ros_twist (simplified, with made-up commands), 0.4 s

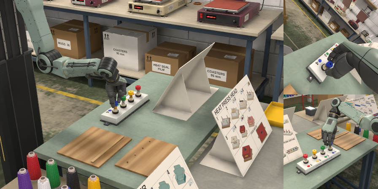R 467 125 98, 0 0 -100, -34 94 0, 30, tips 19 32 148, 31 81 150, 8 81 150, -14 48 80. Base. Camera 1587 -1248 988, -52 74 -43, 82 57 -2

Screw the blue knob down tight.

twist: {linear: {x: 0.000, y: 0.000, z: 0.000}, angular: {x: 0.00, y: -0.01, z: -0.05}}
gripper: {position: 0.017}
thumb: {thumb_x: 0.001, thumb_y: 0.018, thumb_z: 0.002}
index: {index_x: 0.000, index_y: -0.020, index_z: 0.000}
middle: {middle_x: 0.000, middle_y: -0.018, middle_z: 0.000}
ring: {ring_x: 0.000, ring_y: 0.000, ring_z: 0.000}
cmd_vel: {linear: {x: 0.000, y: 0.000}, angular: {z: 0.000}}
